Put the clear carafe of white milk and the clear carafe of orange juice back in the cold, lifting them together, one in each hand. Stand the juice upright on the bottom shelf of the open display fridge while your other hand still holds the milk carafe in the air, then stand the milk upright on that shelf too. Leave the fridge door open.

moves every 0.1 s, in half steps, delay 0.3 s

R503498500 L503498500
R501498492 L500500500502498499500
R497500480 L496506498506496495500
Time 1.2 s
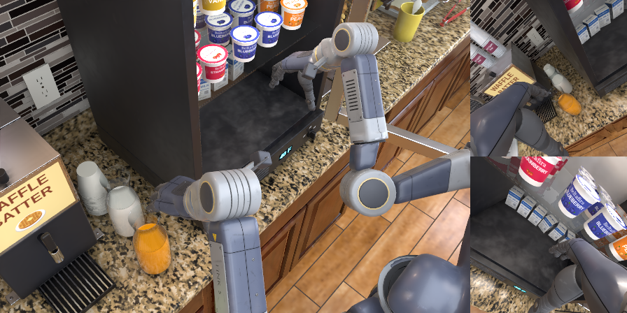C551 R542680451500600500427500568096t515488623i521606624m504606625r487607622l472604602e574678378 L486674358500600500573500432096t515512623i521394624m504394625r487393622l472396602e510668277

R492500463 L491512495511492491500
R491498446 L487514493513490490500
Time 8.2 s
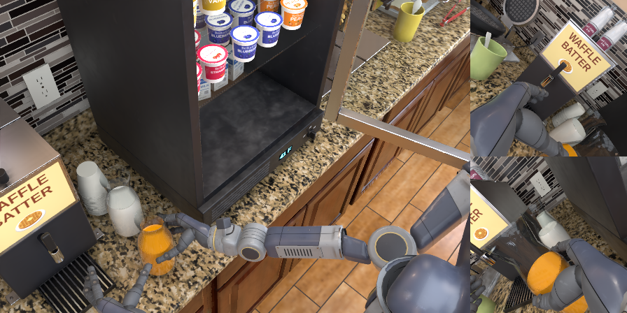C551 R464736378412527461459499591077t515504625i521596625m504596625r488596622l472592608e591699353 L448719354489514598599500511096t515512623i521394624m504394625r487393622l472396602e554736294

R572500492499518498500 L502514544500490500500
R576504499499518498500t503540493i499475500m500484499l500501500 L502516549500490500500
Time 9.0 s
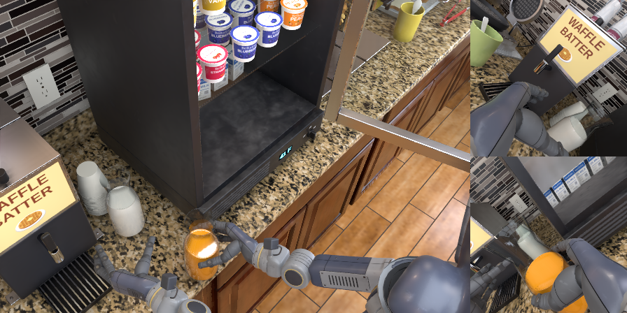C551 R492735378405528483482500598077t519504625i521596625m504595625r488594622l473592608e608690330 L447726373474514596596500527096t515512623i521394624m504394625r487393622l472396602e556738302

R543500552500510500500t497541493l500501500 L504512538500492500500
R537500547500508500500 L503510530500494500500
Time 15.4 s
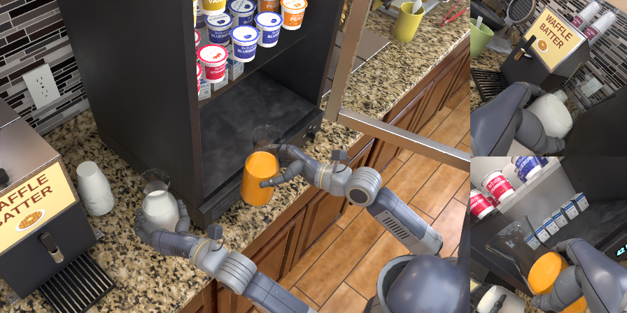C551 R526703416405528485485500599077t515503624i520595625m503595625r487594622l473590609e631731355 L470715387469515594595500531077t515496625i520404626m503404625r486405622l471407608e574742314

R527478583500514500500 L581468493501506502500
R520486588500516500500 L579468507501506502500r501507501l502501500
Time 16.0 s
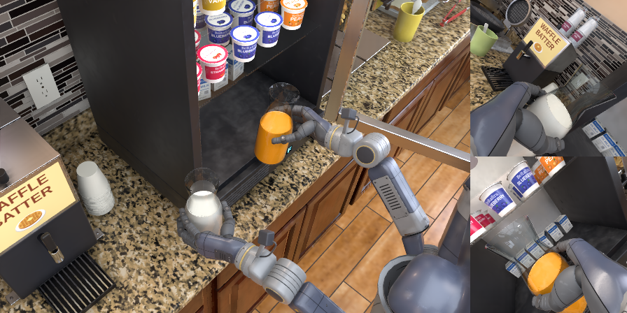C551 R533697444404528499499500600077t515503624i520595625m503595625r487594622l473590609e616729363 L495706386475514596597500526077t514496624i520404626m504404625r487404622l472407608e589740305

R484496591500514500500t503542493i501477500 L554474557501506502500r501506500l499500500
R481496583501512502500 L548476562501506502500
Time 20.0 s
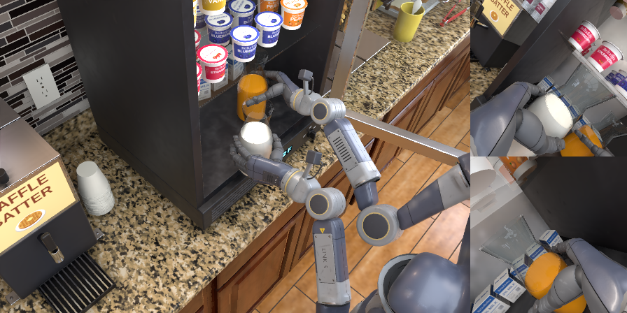C551 R520705483407533513514500599096t515487623i521605624m504606625r488607622l473602604e593718383 L520697428486514598599500514077t515496625i521404626m503404625r487405622l471407608e562740322

L481500518500498500500
R509498498 L471502528500496500500
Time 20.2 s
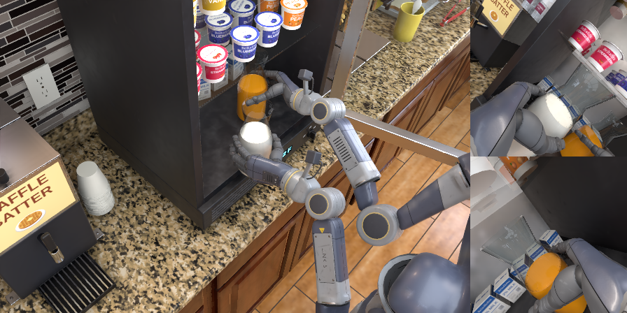C551 R520705484407533513514500599096t515487623i521606624m504606625r488607622l473602604e593718383 L520697429486514598599500514077t515496625i521404626m503404625r487404622l471407608e562740322

R518496496 L463502537500496500500
R534494494 L456500544501496502500r501506500l500501501
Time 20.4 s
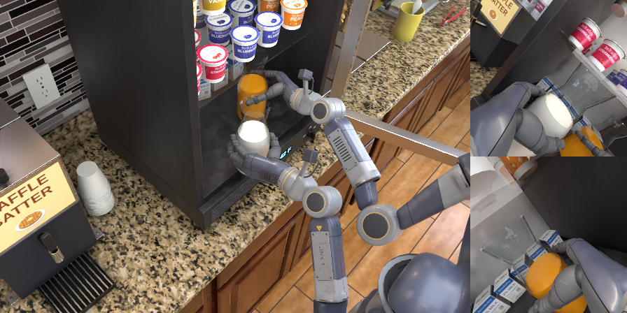C551 R520705484407533513514500599096t515487623i521606624m504606625r488607622l473601604e593718383 L517698431486514598599500514077t515496625i521404626m503404625r487404622l472406608e560739324

R551490488 L450498549501496502500
R570488473e528524481 L448498548500496500500
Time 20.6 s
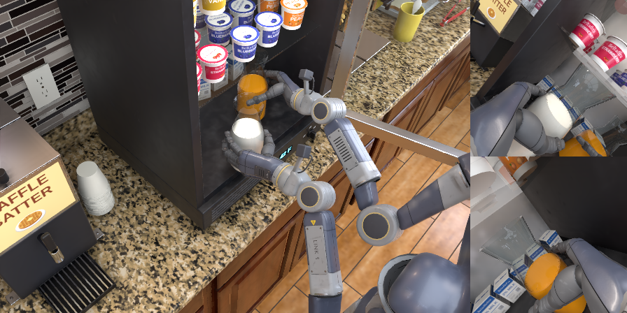C551 R521705483407533513514500599096t515487623i521606624m504606625r488607622l473601604e593718383 L513699435484514598599500516077t515496624i521404626m503404625r487404622l472406608e557738327

R586484454 L452496545500494500500
R592482436 L459494539r501507501l500499500
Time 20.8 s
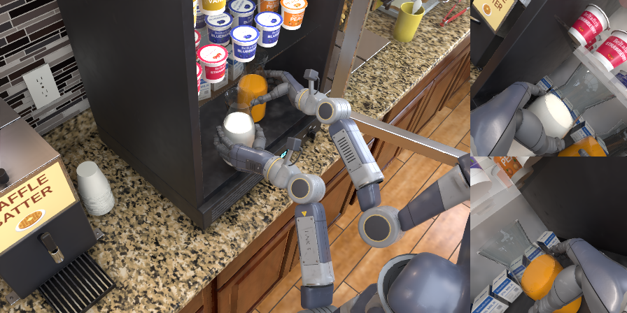C551 R526704483407533514514500599096t515487623i521606624m504606625r488607622l473601604e596721382 L507699441483514598599500517077t515496624i521404626m503404625r487404622l472408608e553736331

R592482426 L468494530
R582486429 L474498522500498500500
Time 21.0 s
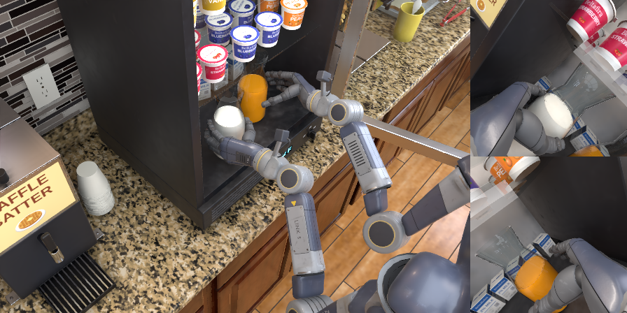C551 R535703478407533514514500599096t515487623i521606624m504606625r488607622l473601604e600724378 L501699446481514597598500519077t515496624i521404626m503404625r487405622l472408608e549733336

R571488438 L481504518m501514500r501506500l500501500
R553492451 L487510513
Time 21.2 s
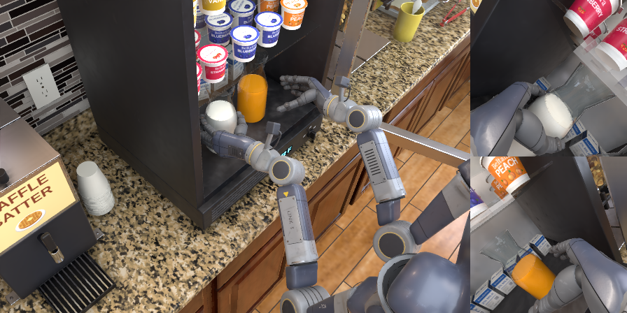C551 R545701471407533514515500599096t515487623i521606624m504606625r488607622l473601604e608729374 L497699450481514597598500520077t515496624i521404626m503404625r487404622l472407608e547731339

R534496469 L492514506e491496502
R518498481 L498514501
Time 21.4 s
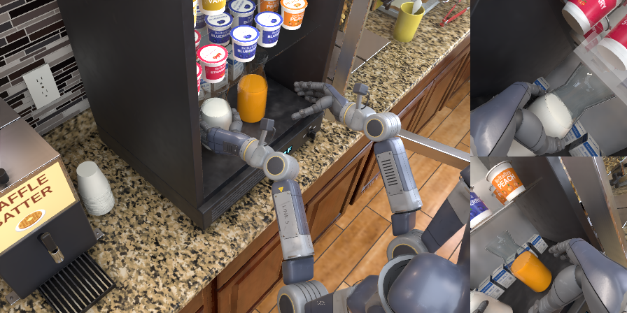C551 R552700464407533514515500599096t515487623i521606624m504606625r488607622l473601604e616732371 L494700452480514597598500520077t515496624i521404626m503404625r487404622l472407608e546730341

L500510497
L503504498
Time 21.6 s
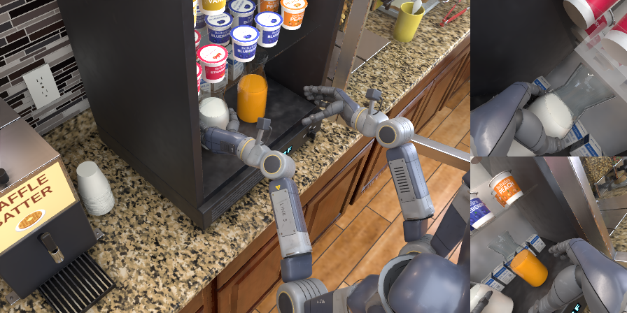C551 R556699460407533514514500599096t515487623i521606624m504606625r488607622l473601604e621734370 L493702453480514597598500520077t515496625i521404626m503404626r487404622l472407608e545730341

R503498498 L503500498
hold
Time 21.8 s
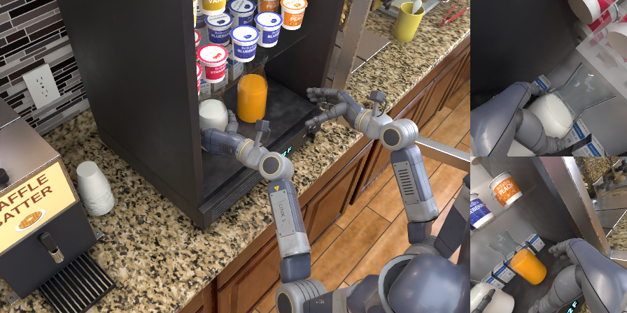C551 R557699459407533513514500599096t515487623i521606624m504606625r488607622l473601604e623735370 L493704453480514597598500520077t515496624i521404626m503404626r487404622l472407608e545730340

hold
hold
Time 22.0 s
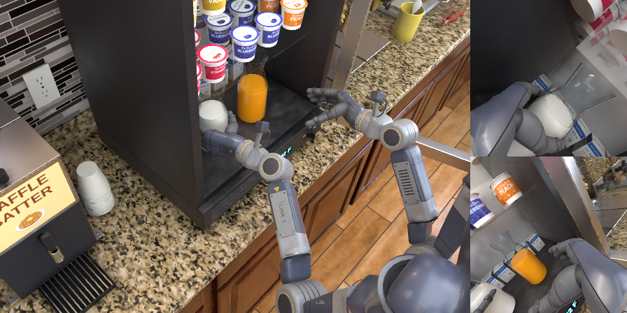C551 R557699459407533513514500599096t515487623i521606624m504606625r488607622l473601604e623735370 L493704454480514597598500520077t515496625i521404626m504404626r488404622l472407608e546730340

hold
hold
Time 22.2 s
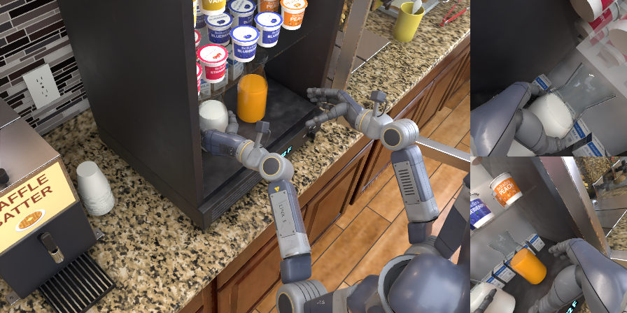C551 R557699459407533513514500599096t515487623i521606624m504606625r488607622l473601604e622735370 L493704454480514597598500520077t516496625i521404626m504404626r488404622l472407608e546730340

R499500496
hold
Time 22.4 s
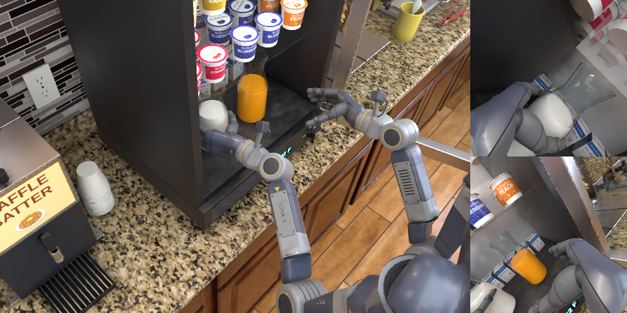C551 R557699459407533513514500599096t515487623i521606624m504606625r488607622l473601604e622735370 L493704454480514597598500520077t516496625i521404626m504404626r488405622l472407608e546730340

hold
hold
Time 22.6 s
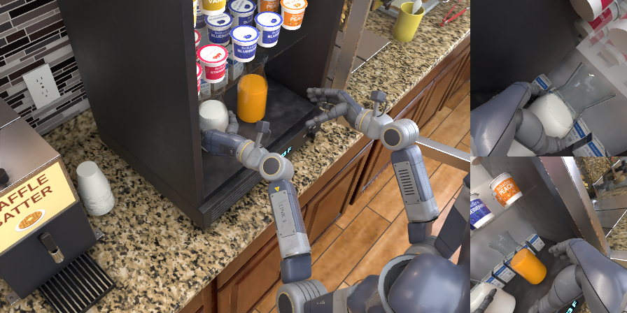C551 R557699459407533513514500599096t515487623i521606624m504606625r488607622l473601604e623735370 L493704454480514597598500520077t516496625i521404626m504404626r488405622l472407608e546730340

L500500497t501476499i500511502m501507500r500504500l500502501
Lt500498500i500501500m500501500r500501500l500500501
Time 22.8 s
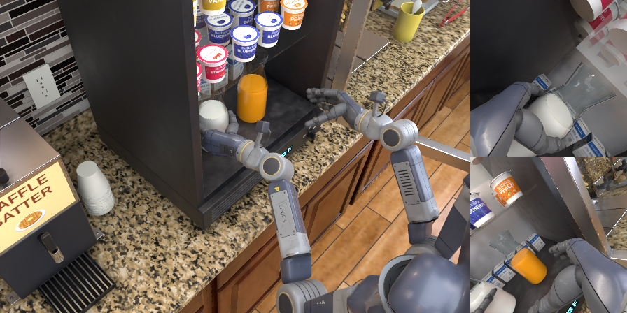C551 R557699459407533513514500599096t515487623i521606624m504606625r488607622l473601604e623735370 L493704454480514597598500520077t516496625i521404626m504404626r488405622l472407608e546730340

Lt500501500i500499500m500499500r500498500l500498500
Lt500502500i500497500m500497500r500497500l500497499
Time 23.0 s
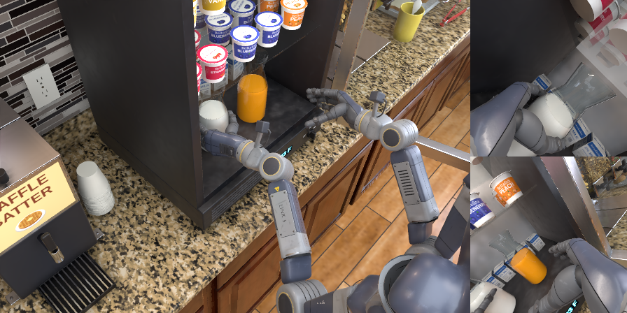C551 R557699459407533513514500599096t515487623i521606624m504606625r488607622l473601604e623735370 L493704454480514597598500520077t516496625i521404626m504404626r488405622l472407608e546730340

Lt501502500i500496500m500496500r500496500l500496498
Lt501508500i500494499m500493500r500493500l500492496
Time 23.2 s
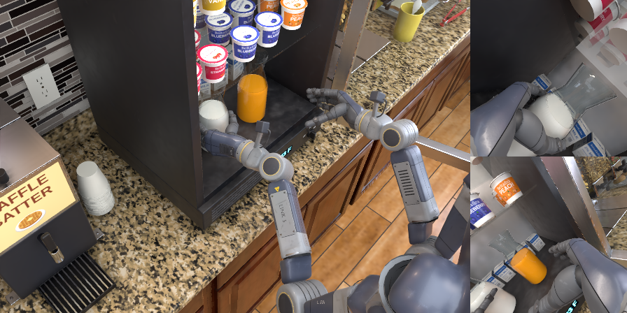C551 R557699459407533513514500599096t515487623i521606624m504606625r488607622l473601604e623735370 L493704454480514597598500520080t515499624i521403626m504404626r488404622l472407608e546730340

Lt500516497i500494499m500492500r500492500l500489494
Lt500512498l499490495
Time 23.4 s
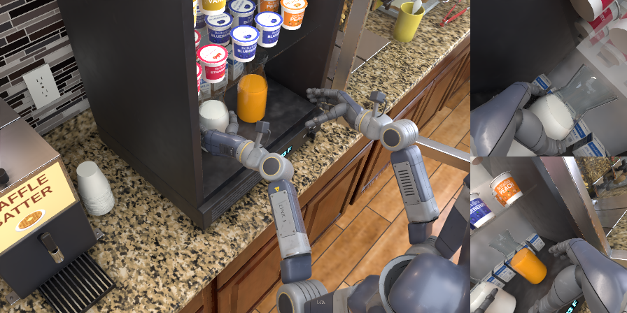C551 R557699459407533513514500599096t515487623i521606624m504606625r488607622l473601604e623735370 L493704454480514597598500520085t515501624i521400626m504401626r488402622l472404607e546730340

Lt499505499r500497500l499495497
hold
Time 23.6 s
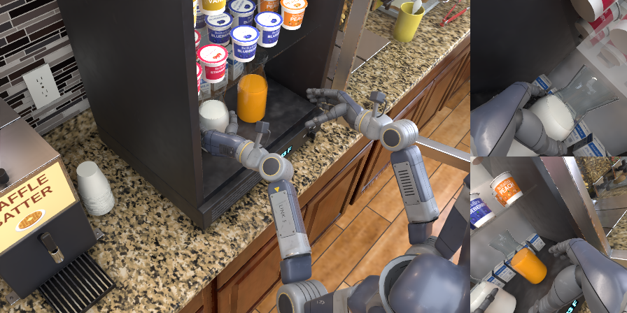C551 R557699459407533513514500599096t515487623i521606624m504606625r488607622l473601604e622735370 L493704453480514597598500521096t516508624i522396625m504396626r488396622l473400605e546730340

Lt500498501
hold
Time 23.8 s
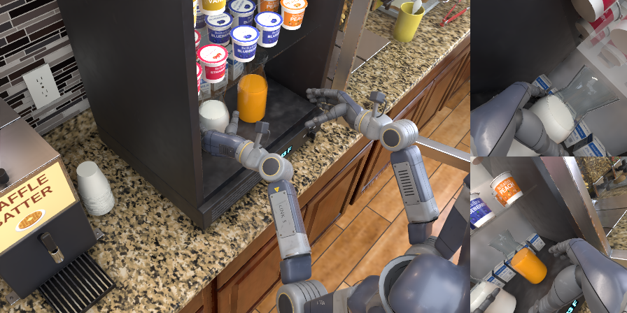C551 R557699459407533513514500599096t515487623i521606624m504606625r488607622l473601604e622735370 L493704453480514597598500521096t515514622i521396625m504394626r488394622l472395602e546730340

Ll500501501
hold
Ll500501500
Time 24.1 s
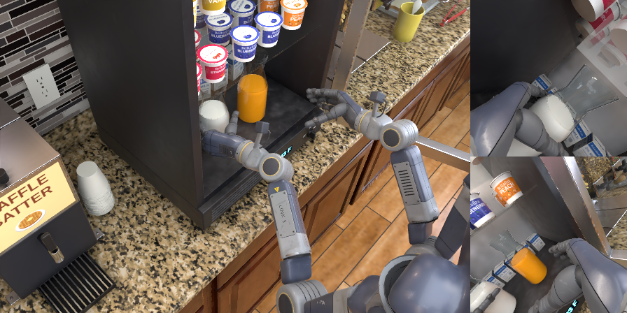C551 R557699459407533513514500599096t515487623i521606624m504606625r488607622l473601604e622735370 L493704453480514597598500521096t515513623i521396625m504394626r488393622l472395602e546730340

hold
L502498493
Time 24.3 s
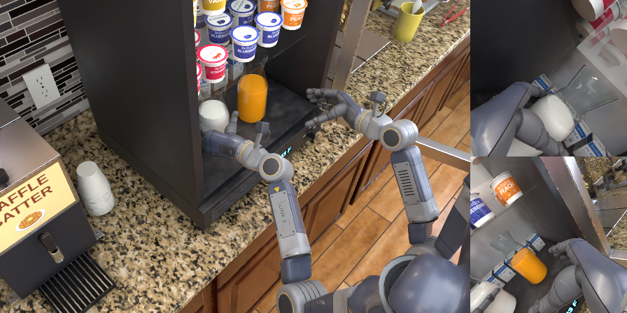C551 R557699459407533513514500599096t515487623i521606624m504606625r488607622l473601604e622735370 L493704453480514597598500520096t516512623i521396625m504394626r488393622l472396602e546730340

L503496485
L507494469
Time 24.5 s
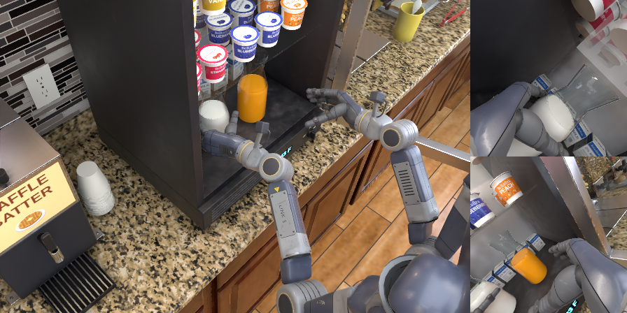C551 R557699459407533513514500599096t515487623i521606624m504606625r488607622l473601604e622735370 L493704453480514597598500520096t515512623i521396625m504394626r488393622l472398604e546730340

L515490451
L530488434
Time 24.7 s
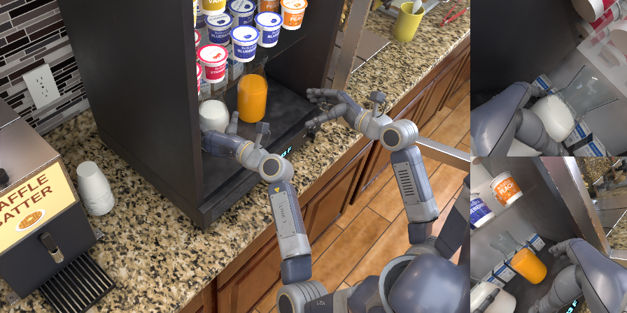C551 R557699459407533513514500599096t515487623i521606624m504606625r488607622l473601604e622735370 L493704452480514597598500520096t515512623i521396625m504394626r488393622l473399604e546731339

L550484421l499496498
L568484414
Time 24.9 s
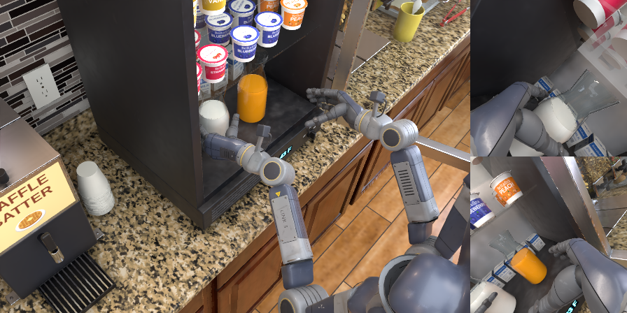C551 R557699459407533513514500599096t515487623i521606624m504606625r488607622l473601604e622735370 L495703447480514597598500521096t515512623i521396625m504394626r488393622l473399604e548733336

L576484415
L575486424
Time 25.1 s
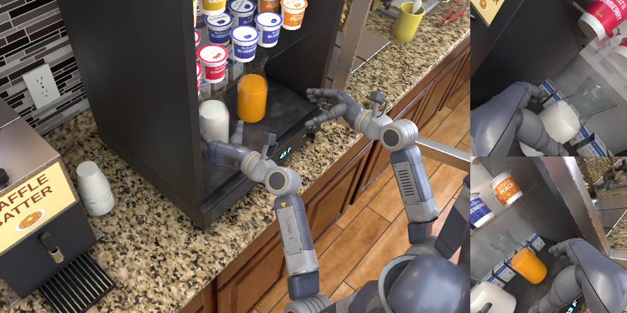C551 R557699459407533513514500599096t515487623i521606624m504606625r488607622l473601604e623735370 L499702439480514597598500521096t515512623i521396625m504394626r488393622l473399604e552736330

L566488436
L553492451
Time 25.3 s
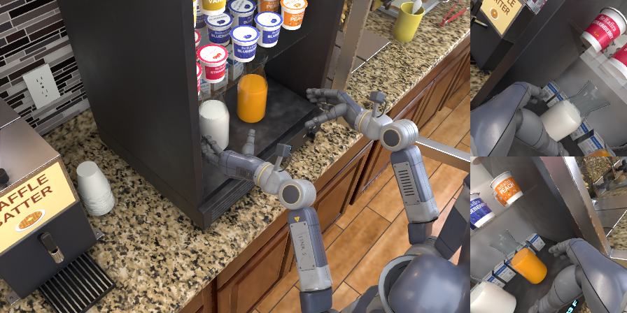C551 R557699459407533513514500599096t515487623i521606624m504606625r488607622l473601604e622735370 L507700429480514597598500521096t515512623i521396625m504394626r488393622l472396602e559739324

L535494467
L521496481
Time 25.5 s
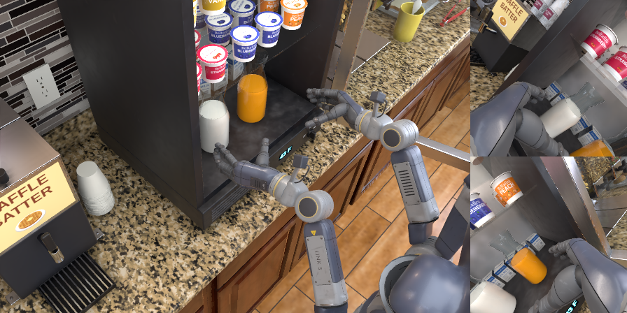C551 R557699459407533513514500599096t515487623i521606624m504606625r488607622l473601604e622735370 L515699422480514597598500521096t515512623i521396625m504394626r488393622l472395602e566741319

hold
L504500499
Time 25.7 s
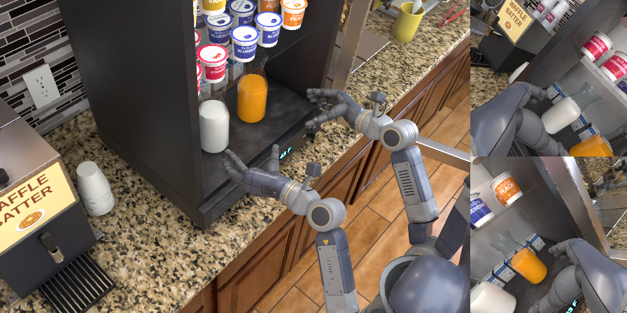C551 R557699459407533513514500599096t515487623i521606624m504606625r488607622l473601604e622735370 L519699418479514597598500521096t515512623i521396625m504394626r488393622l472395602e569741315

hold
hold
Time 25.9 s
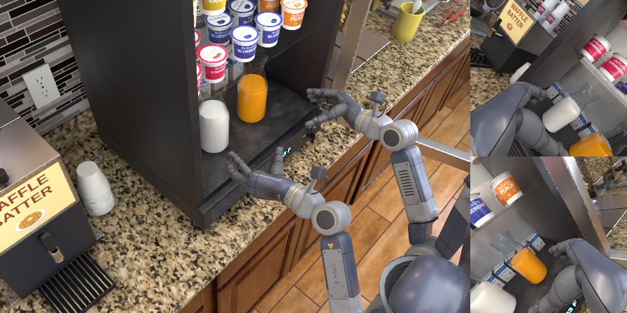C551 R557699459407533513514500599096t515487623i521606624m504606625r488607622l473601604e622735370 L520698417480514597598500521096t515512623i521396625m504394626r488393622l472395602e570741315

hold
hold
L500500500
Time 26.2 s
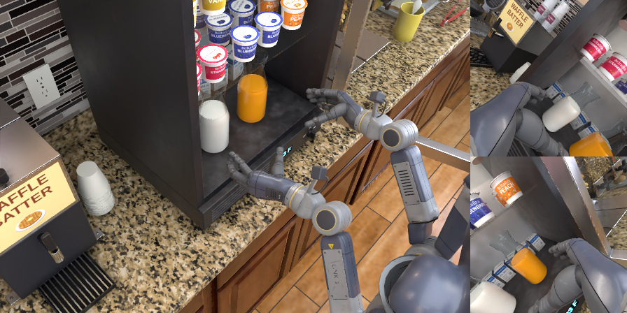C551 R557699459407533513514500599096t515487623i521606624m504606625r488607622l473601604e622735370 L520699418480514597598500521096t515512623i521396625m504394626r488393622l472395602e570741315

hold
hold
hold
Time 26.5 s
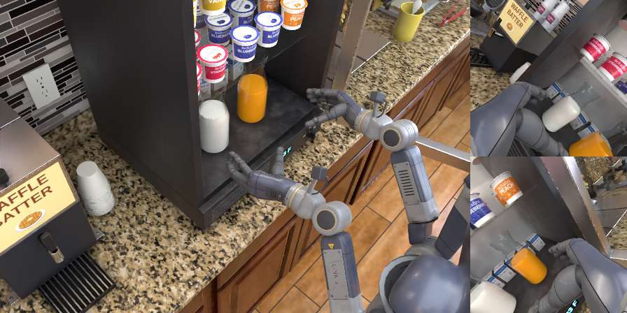C551 R557699459407533513514500599096t515487623i521606624m504606625r488607622l473601604e622735370 L520699418480514597598500520096t515512623i521396625m504394626r488393622l472395602e570741315

hold
hold
hold
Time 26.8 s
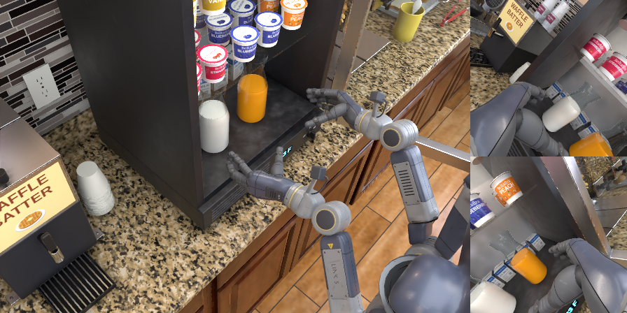C551 R557699459407533513514500599096t515487623i521606624m504606625r488607622l473601604e622735370 L520699418480514597598500521096t515512623i521396625m504394626r488393622l472395602e570741315

hold
hold
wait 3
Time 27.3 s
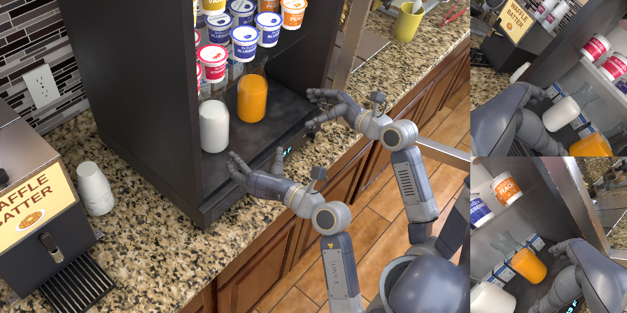C551 R557699459407533513514500599096t515487623i521606624m504606625r488607622l473601604e622735370 L520699418480514597598500521096t515512623i521396625m504394626r488393622l472395602e570741315

hold
hold
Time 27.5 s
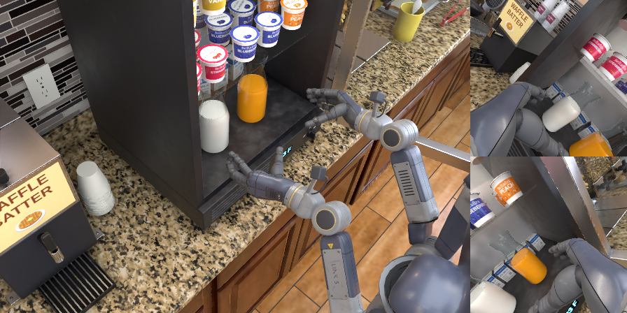C551 R557699459407533513514500599096t515487623i521606624m504606625r488607622l473601604e622735370 L520699418480514597598500521096t515512623i521396625m504394626r488393622l472395602e570741315

hold
hold
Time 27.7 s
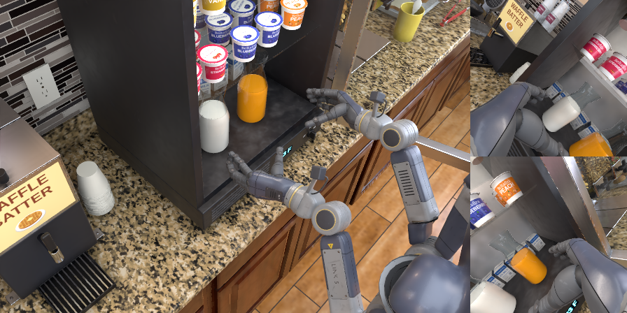C551 R557699459407533513514500599096t515487623i521606624m504606625r488607622l473601604e622735370 L520699418480514597598500521096t515512623i521396625m504394626r488393622l472395602e570741315

hold
hold
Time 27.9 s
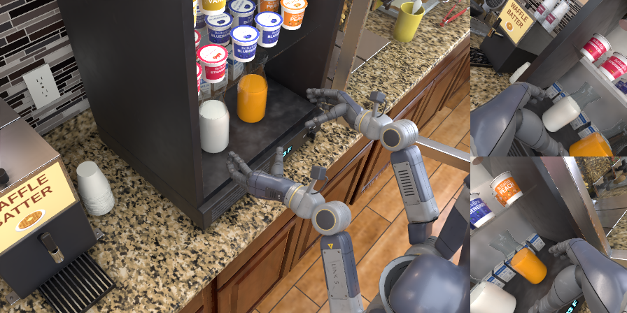C551 R557699459407533513514500599096t515487623i521606624m504606625r488607622l473601604e622735370 L520699418480514597598500521096t515512623i521396625m504394626r488393622l472395602e570741315

done
